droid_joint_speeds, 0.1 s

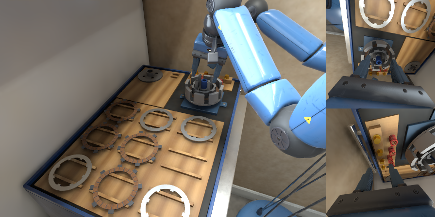R joints 2 -1 118 9 -87 -15, 518 -200 87, 48 13 -87, -25 97 0, 46. L joints -32 13 113 0 -113 -44, 463 -21 136, 21 -12 -97, 95 26 17, 57. Torso joints 832. Base. Camera 208 501 476, 49 -59 -64, -80 -60 -6

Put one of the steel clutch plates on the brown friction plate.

[0.00, 0.00, 0.00, 0.00, 0.00, 0.00, 0.51, 0.23, -0.33, 0.12, 0.05, 0.06, -0.21, 0.40, 0.000, 0.000, 0.000, 0.00]
